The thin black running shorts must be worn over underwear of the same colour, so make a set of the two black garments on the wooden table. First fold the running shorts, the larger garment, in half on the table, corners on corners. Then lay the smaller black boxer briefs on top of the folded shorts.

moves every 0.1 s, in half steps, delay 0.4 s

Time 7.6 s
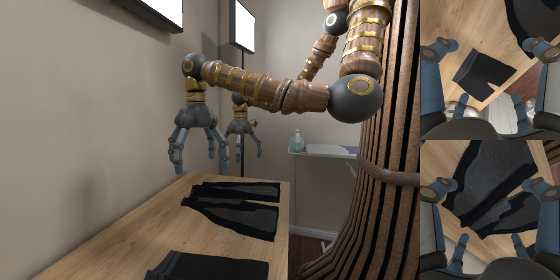C509 R534563524500600500485500401167t500405679i592500679m500592679r408500679e617499587 L491544423499600500549501587167t500594679i592500679m500408679r408500679e583499379

R473464527499472501500t500509500i489500500m500489500r511500500 L558482588501526499500t500491500i488500500m500512500r512500500e421436477
R474464525499472501500t500509500i488500500m500488500r512500500 L559484589503526497500t500491500i488500500m500512500r512500500e435462506
R474462525500474500500t500509500i488500500m500488500r512500500 L559482589503526497500t500491500i488500500m500512500r512500500e447484528
R476462524500474500500t500509500i488500500m500488500r512500500 L559482589501526499500t500491500i488500500m500512500r512500500e436476531
R476462524500472500500t500511500i487500500m500487500r513500500 L561482588501526499500t500489500i488500500m500512500r512500500e435476538
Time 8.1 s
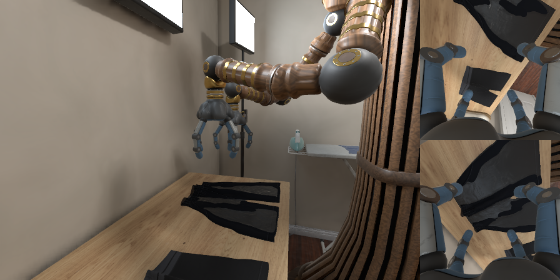C509 R526552531500600500515500401136t500418679i573500679m500573679r427500679e607488596 L507541449499600499572501569134t500581679i573500679m500428679r427500679e567483366

R476464524500472500500t500512500i487500500m500487500r513500500 L559482587501526499500t500488500i487500500m500513500r513500500e441486549
R474464525500472500500t500512500i487500500m500487500r513500500 L560480585503526500500t500488500i487500500m500513500r513500500e432474554
R474464525500474500500t500513500i494500500m500494500r506500500 L560480585503526500500t500487500i494500500m500506500r506500500e433476561
R474464525499474501500t500513499i494500499m500494499r506500499 L560478585501526499500t500487500i494500500m500505500r506500500e442484572
R476464524499472501500t500513499 L563478585501524499500i498500500m500502500r502500500e434472578
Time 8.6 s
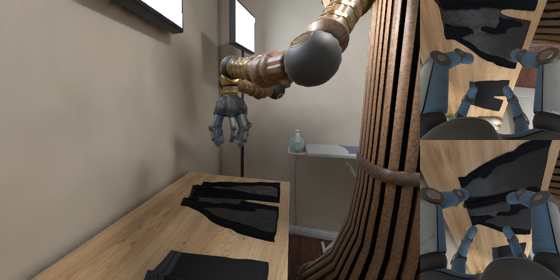C509 R519543537500600500538500407105t500432679i557500679m500557679r443500679e600480601 L521537470500600499585500552104t500567679i556500679m500444679r444500679e554479372

R476462524500472500500t500507498i485500496m500485496r515500496 L563478585500524500500t500492497i485500495m500515495r515500495e437472583
R474464522500474500500t500501500i499500500m500499500r501500500 L563478582500524500500t500497500i499500500m500501500r501500500e457490591
R474464522500474500500t500502500i498500500m500498500r502500500 L562478581503524500500t500495499i494500498m500505498r506500498e455476594
R477464522500474500500t500512496i488500495m500488495r512500495 L564478581503524500500t500488496i487500495m500512495r513500495e450462596
R476464524500474500500t500501501i503500501m500503501r497500501 L563476579501524499500t500500501i504500501m500496501r496500501e463472602
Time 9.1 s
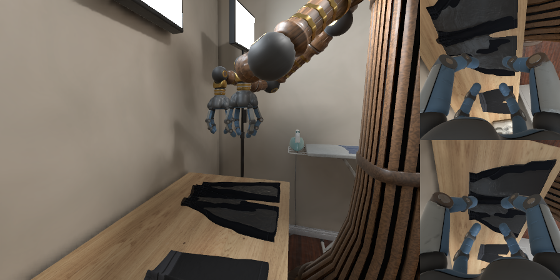C509 R510533544500600500563500422069t500455678i543500678m500543678r457500679e593469607 L539531496500600500596500528070t500547679i543500679m500457679r457500679e533471395

R475464521499472501500t500498502i507500502m500507502r493500502 L564476581501524499500t500504502e482488603
R475464521499472501500 L564476581501524499500e492494604
R474464522500474500500 L564476578501522499500e497492603
R475464521500474500500 L566474576503522500500e502488602
R475464521501474501500 L566474576503522500500e500476603
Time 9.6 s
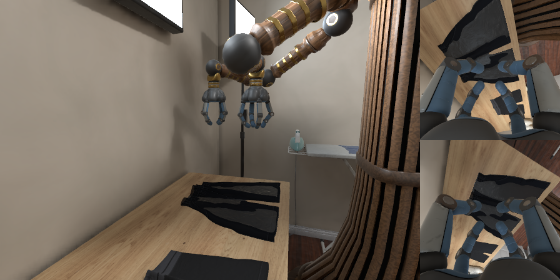C509 R503524550501600500579500438051t500462676i533500676m500533676r467500676e588461610 L554526516500600500600500507050t500537676i532500675m500468675r468500675e524466417

R481472515501480501500 L567472575503522500500e492448607
R489482509500488500500 L566472574501522501500e499446605
R496490502500494500500 L558474567503520500500e512466590
L552478556501518499500e517482570
R503498497 L539482541501514499500e517488553
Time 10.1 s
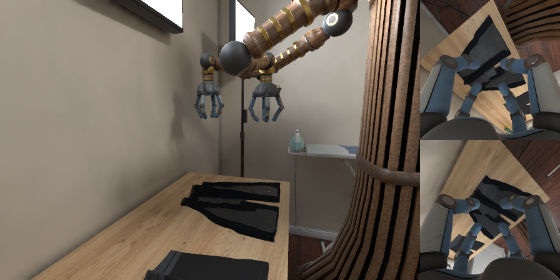C509 R495514556500600500593500463065t500458679i542500679m500542679r458500679e583450612 L573519540500600500599500484065t500543679i542500679m500458679r458500679e523459453

L530486530501510499500e513492536
L518492516e507494520
L507496504
hold
hold
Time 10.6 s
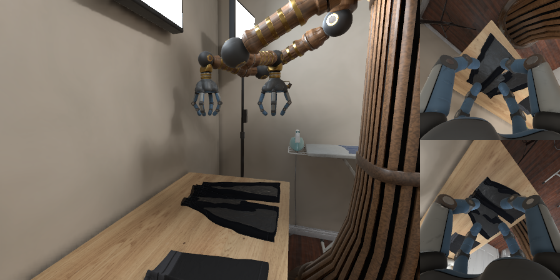C509 R494513558500600500594500466065t500458679i542500679m500542679r458500679e582449612 L587513556500600500595500468065t500543679i542500679m500458679r458500679e527452473

hold
hold
hold
R504496496 L504498496
hold
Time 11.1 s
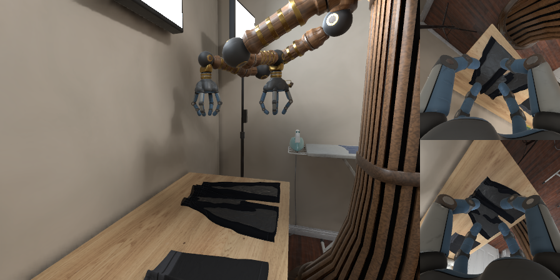C509 R494513557500600500594500466065t500458679i542500679m500542679r458500679e583449612 L588512558501600500594499467065t500543679i542500679m500458679r458500679e527452474

L501498496
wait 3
R503502497 L503502497
R503510497e497512497 L503510497e499512499
R501518496e497522497 L503518497e499520499
R500524497e497528497 L500524497e497528497
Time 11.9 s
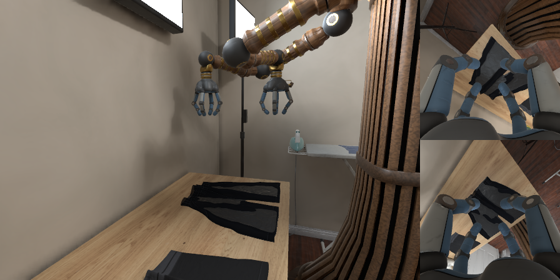C509 R494512557500600500594500466065t500458679i542500679m500542679r458500679e583449612 L588512558501600500594499467065t500543679i542500679m500458679r458500679e527452474

R500530497e497532497 L500530497e498532496
R503538497e497538497 L501540496e500540497
R503544497e498542496 L503546497e500544497
R503550497e498546496 L503550497e501546496
R503544497e498544496 L503544497e500544497
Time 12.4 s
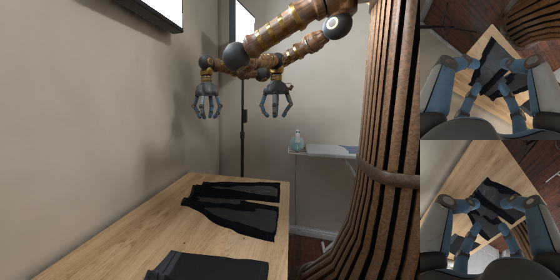C509 R494518557500600500594500466065t500458679i542500679m500542679r458500679e583455612 L588518558501600500594499467065t500543679i542500679m500458679r458500679e527458474

R503540497e497542497 L500540497e498542496
R500538497e497540497 L500538497e497540497
R500540497e497540497 L501540496e499542499
R501538496e497542497 L503540497e499542499
R503540497e497544497 L503540497e499542499
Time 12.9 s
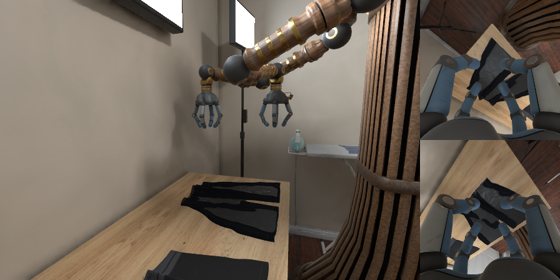C509 R494530557500600500594500466065t500458679i542500679m500542679r458500679e583465612 L588530558501600500594499467065t500543679i542500679m500458679r458500679e528468474

R503542497e497544497 L501542499e500544497
R501542499e497542497 L501542499e500544497
R501540499e497542497 L503540497e500542497
R503540497e497542497 L501540496e500542497
R501540496e497542497 L501540496e498542496
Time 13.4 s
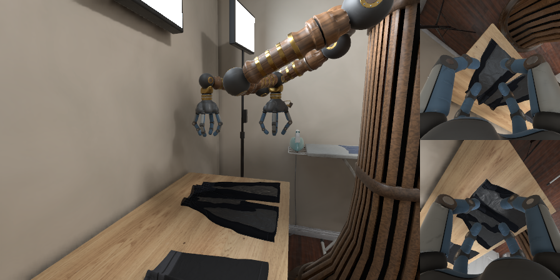C509 R494542557500600500594500466065t500458679i542500679m500542679r458500679e583476612 L588541558501600500594499467065t500543679i542500679m500458679r458500679e528479474

R501542496e497542497 L500542497e500542497
R501540499e497542497 L501540499e499540499
R501536499e497542497 L501538499e499540499
R501538499e497542497 L503540497e500542497
R501540496e497540497 L503540497e500542497
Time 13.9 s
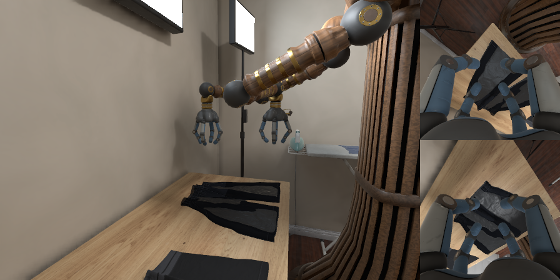C509 R494555557500600500594500466065t500458679i542500679m500542679r458500679e583490612 L588554558501600500594499467065t500543679i542500679m500458679r458500679e528493474

R501542496e497540497 L501542496e500542497
R503538497e497540497 L500538497e499540499
R501538499e499542499 L501538499e499542499
R501538499e497542497 L501540499e499542499
R501540499e497542497 L503542497e500542497
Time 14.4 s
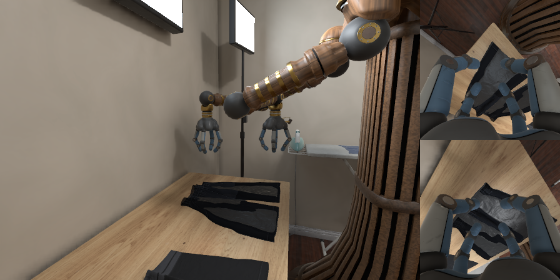C509 R494566557500600500594500466065t500458679i542500679m500542679r458500679e583502612 L588566558501600500594499467065t500543679i542500679m500458679r458500679e528505474

R501538496e497540497 L500538497e500540497
R501540496e497542497 L500540497e500542497
R503540497e497544497 L501542499e500542497
R501540499e499542499 L503540497e499542499
R501540499e497542497 L503540497e499542499
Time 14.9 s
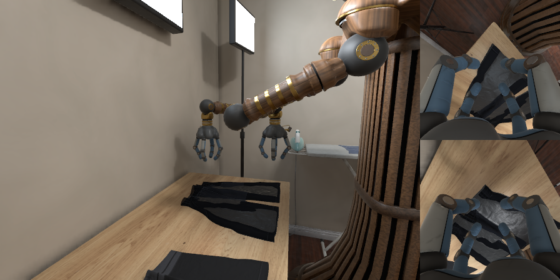C509 R494577557500600500594500466065t500458679i542500679m500542679r458500679e583513612 L588577558501600500594499467065t500543679i542500679m500458679r458500679e528516474

R501540499e497544497 L501540499e500544497
R500540497e497542497 L501540499e500542497
R500536497e497538497 L500536497e499540499
R503528497e497536500 L500530497e497536500
R503520497e497528500 L503520497e497528500
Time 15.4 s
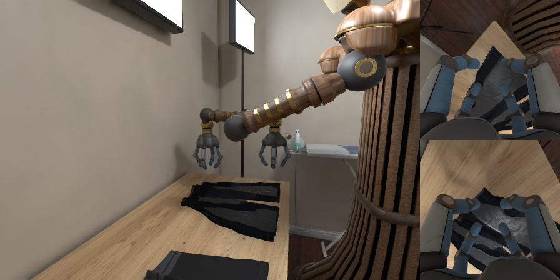C509 R494589557500600500594500466065t500458679i542500679m500542679r458500679e583525612 L588588558501600500594499467065t500543679i542500679m500458679r458500679e528528474

R501512499e497518497 L503512497e499518499
R500504497 L501506499
hold
hold
hold
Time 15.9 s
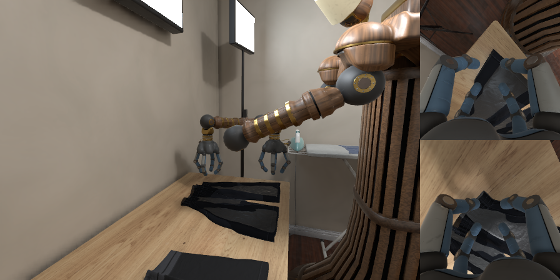C509 R494596557500600500594500466065t500458679i542500679m500542679r458500679e582533612 L588596558501600500594499467065t500543679i542500679m500458679r458500679e527536474

R501516499 L500514494
R503532497 L498530493501502501500
R503548494 L497548492
R503554494 L497556492
R501548496500498503500 L497548494e504516490
R501532499 L498534496
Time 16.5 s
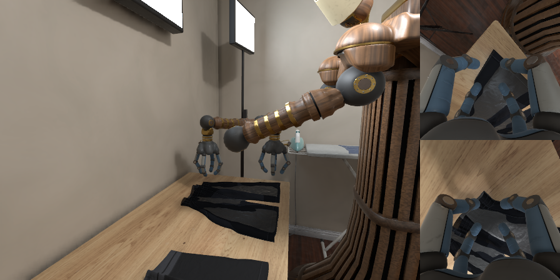C509 R494599557500600500594500466065t500458679i542500679m500542679r458500679e583535611 L588598557501600500594499467065t500543679i542500679m500458679r458500679e528538473

R501520499 L501520499
R501514499 L503514497
hold
hold
hold
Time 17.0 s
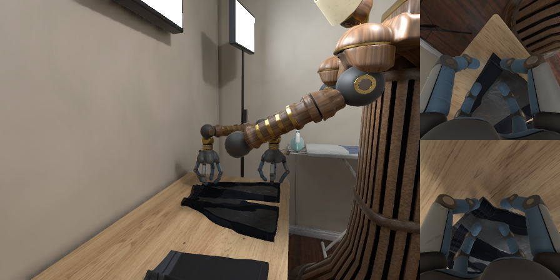C509 R494610557500600500594500467065t500458679i542500679m500542679r458500679e585540610 L587610556500600500594500466065t500543679i542500679m500458679r458500679e529542470

hold
R503500497 L501500499
R503502497 L501504499
R501504499 L501506499
R500504497 L500506497
L500506497
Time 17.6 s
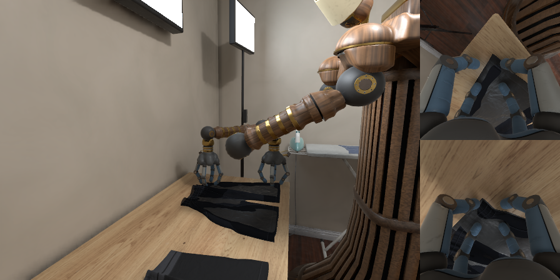C509 R494612557499600500594501467065t500458679i542500679m500542679r458500679e585540609 L587612556500600501594500466065t500543679i542500679m500458679r458500679e529543470

R501504499 Lr499500501
R501504499 Lm500499501r498500501
Rr499500501 L501504499500500500500
Lm499498501
Rm500501501
Lr498499502
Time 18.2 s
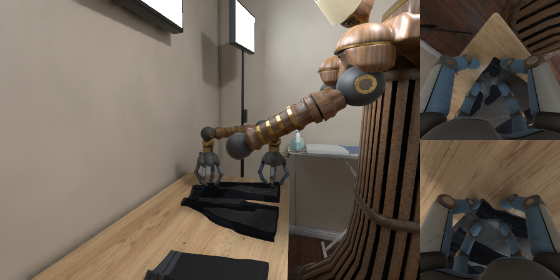C509 R494612556499600500594500467065t500458679i542500679m500542678r458500678e585541609 L587612556500600500594500466065t500543679i542500679m500458678r458500678e529543470

Rt500506500i496500501m500496501r504500501 Lt500495500i496500500m500504500r503500501
Ri496500500r505500500 Lr504500501
Rt500506500i495500500m500495500r505500500 Lt500495500i496500500m500505500r504500500
Rt500506500i494500500m500495500r506500500 Lt500495500i496500500m500505500r504500500
Rt500506500m500495500 Lt500495500i496500500m500504500r504500500
R501506499t500506500i494500500m500496500r505500500 Lt500495500i495500500m500504500
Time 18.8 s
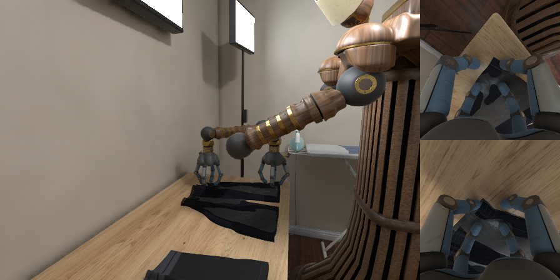C509 R494612556500600499594500467060t500461679i541500679m500541679r459500679e585541609 L587612556499600500594500466061t500540679i540500679m500459679r459500679e529543471

Rt500506499i494500499m500496500r505500500 Lt500495500i495500500m500504500r503500501
R501504499t500506499i494500499m500496500r505500500 Lt500495500i495500500m500504500r503500501
Rt500505500i495500500m500496501 Lt500495500i495500500m500504500r504500501
Rt500505500i496500500m500496500r504500500 Lt500495500i495500500m500504500r504500500
Rt500505500i495500500m500496500r504500500 Lt500495500i495500500m500504500r504500500
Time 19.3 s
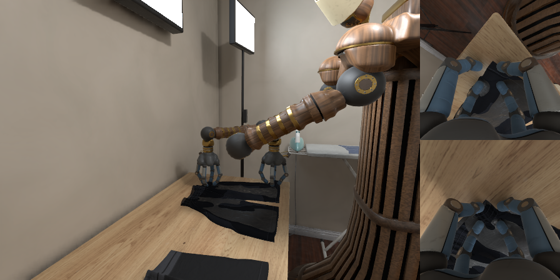C509 R494612556500600499594500467043t500471679i532500679m500533678r468500679e585541609 L587612556499600500594500466046t500532679i533500679m500466678r466500678e529543471

Rt500506500i495500500m500495500r504500500 L501506499t500494499i495500500m500505500r504500500
Rt500505500i495500500r504500501 Lt500494499i495500500m500505500
R500506500t500506499i495500500m499496500r504500500 L501504499t500494500i495500500m500505500r504501501
Rt500506499i495500500m499495500r505500500 Lt500495500i495500500m500505500r504501501
R501504499t500506499i495500500m499500500r505500500 Lt500494500i494500500m500505500r504501501
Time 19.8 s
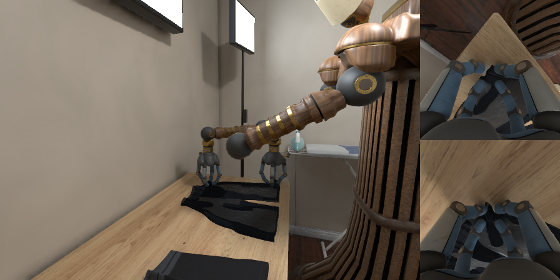C509 R494612556500600499594500467030t500479679i525500679m501528678r474500678e585541609 L587612556499600500594500466034t500524679i526500679m500471679r471499678e529543471

Rt500506499i494500499m500501500 Lt500493499i493500499m500506500r505501500
Rt500506499i493500499r505499500 Lt500498499i496501499m500506500r500501500
Rt500501499i493499499r501499500 Li497501498m500507499
Ri493499499 Lm500507499
Ri492499499 L501506496t500497499i495501498m500502499r502500499
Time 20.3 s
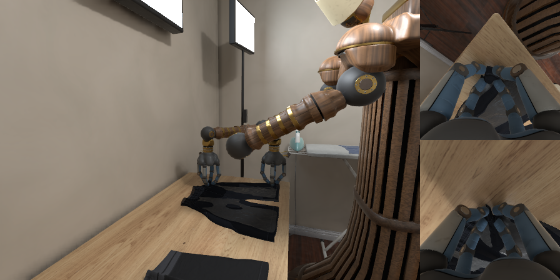C509 R494612556499600499594500467022t500484680i520500680m500526679r479501679e585541609 L587612556500600500594500466023t500519680i523499681m500476679r475499679e529543471

R501506499t500508496i489499493m500492496r510499495 Lt500486493i478501489m500517490r518500491
Rt500520489i473499481m500475486r527499484 Lt500475484i463501476m500532477r533500479
Rt500529480i460498467m500463475r539499471 Lt500470478i456502465m500539468r540500470
Rt500529478i458496464m499464474r540498469 Lt500474481i462504469m500533473r536500473
Rt500528479r539498470 L501504499
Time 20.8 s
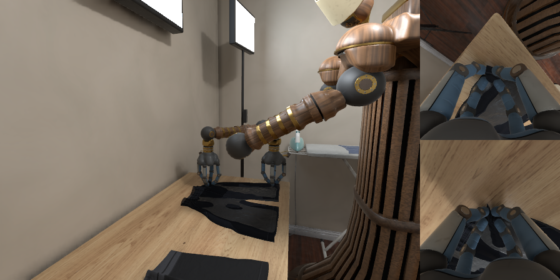C509 R494612557499600500594501467021t500485679i514502680m500526678r480501679e585541609 L587612556500600500594500466012t500516679i519498679m500485677r479500677e529543470

Ri459496465m500466475 Lr535500475
R501504499 L503506497m500532474
hold
hold
R501506499
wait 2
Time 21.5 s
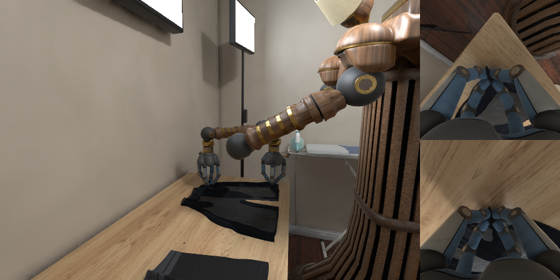C509 R494613556499600500594501467010t500489677i513504678m500519675r484502677e585541609 L587612556500600500594500466002t500512676i513495676m500490674r483500675e529543470

hold
R500492492506500500500 L498482487505498494500
R498476485511500502500 L492458473511498488500
R495460473519500503500 L485436454518498481500i464504471e467504405
R494448465523500505500 L483422438520496475500e464500380
R492448458526500505500 L478420429523496475500e451470363
R491452457526500505500 L475426423524496476500e444436354
R490460455526500505500 L474438419525496479500e451418344
R490466455526500505500 L474448419525496479500e467414334
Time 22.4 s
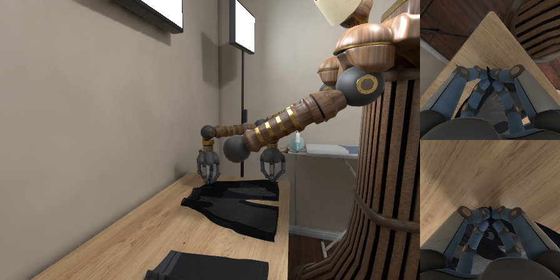C509 R493607553498600509594505467010t500489677i513504678m500519675r485502677e579536606 L585602550510599510594494467002t500512676i513496676m500491674r483500675e523544451

R491470454523500505500e449460446 L475456418523496481500e486414332
R490474455523500505500e448450444 L474462416525496482500e505414328
R491480457524500506500e448444436 L474468413525496485500e521412326
R491482454524500506500e449446429 L472476409526496486500e541404331
R491486454523500505500e454450423 L473482411526496486500e554402343
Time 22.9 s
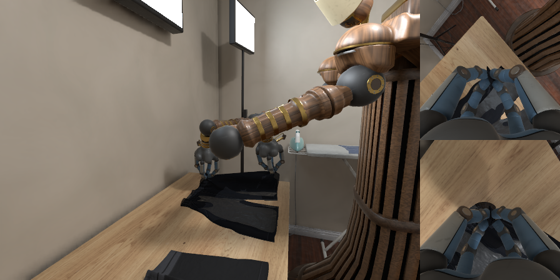C509 R491596544494595530594516469010t500489677i513504678m500519675r485502676e568528597 L579586532526591531593484468002t500512676i513496676m500491674r483500675e513528418

R491490457521500503500e461458421 L474488416524496489500e561410366
R491492459519500503500e467466421 L474492422522496491500e573440382
R491496459519500503500e472470421 L475498423521498492500e586474386
R491500459517500505500e475474415 L475504420522498493500e597502391
R491502457517500505500e479480410 L477508419522498493500e611524393
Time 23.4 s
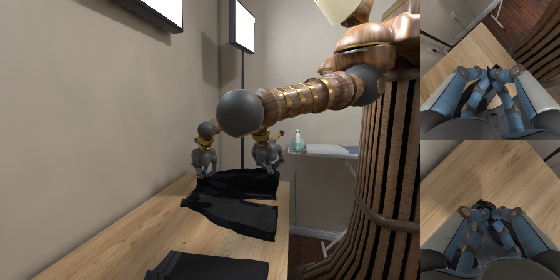C509 R487591530489585552593527475010t500489677i513504678m500519675r485502676e553512576 L571577506536575555592479468002t500512676i513496676m500491674r483500675e525498366

R491504454520500505500e483484403 L476512416524496495500e627540402
R492508452520500505500e488492394 L475518412524496498500e631548416
R489512452520500505500e497508394 L475524409525498499500e629552433
R488516451519498503500 L473530408525498499500e631566446
R489522452517498505500 L472540409524498500500e622578465
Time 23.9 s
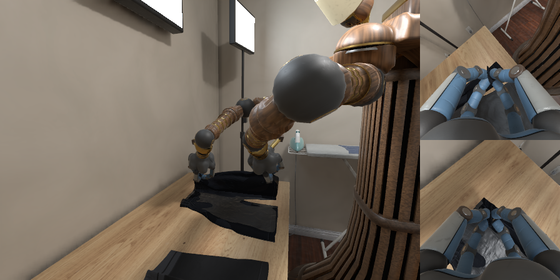C509 R484590519487574566592535480010t500489677i513504678m500519675r485502676e547505553 L564577485538559571592480467002t500512676i513496676m500491674r483500675e554498336

R491526454517498505500 L473546411524500503500e600570480
R490530455516500504500 L476554413522500506500e582566494
R490532458514498505500 L477558419519498506500r535500474e565564503
R493530466512498505500 L482554434516500506500
R496528475507498504500 L488548448512500505500
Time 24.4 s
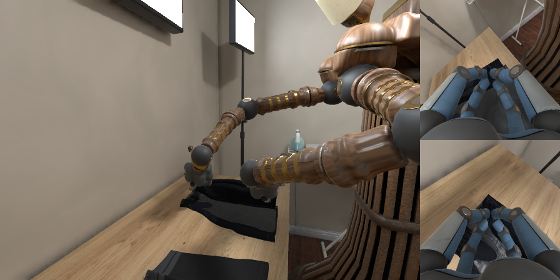C509 R480595506485560578590541486010t500489677i513504678m500519675r485502676e549511525 L556585459536540585593488466002t500512676i513496676m500491674r483500675e588515323

R496522483506498503500 L491538462506500505500
R497514489 L495528473504500504500
L498514487
L501504496499502501500
Rm500467476
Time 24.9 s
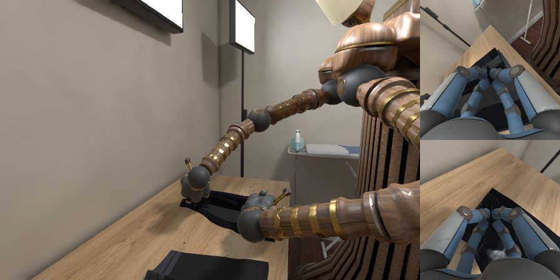C509 R478602497484551584589544490010t500489677i513504678m500519675r485502676e557521504 L550597442533527590594498467002t500512676i513496676m500491674r483500675e601528324

hold
hold
hold
R504498504
hold
